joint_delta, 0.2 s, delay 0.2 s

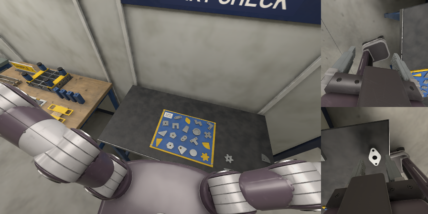R joints 76 57 20 85 0 17 21, 161 -589 52, 0 -1 -100, -99 13 0, 52. L joints 68 12 39 112 0 17 -11, 168 460 195, 0 0 -100, 84 -54 0, 94. Torso joints 865. Base. Camera 14 9 882, 59 8 -80, 13 -99 0

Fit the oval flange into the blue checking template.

R499513504493500490501500 B500500500
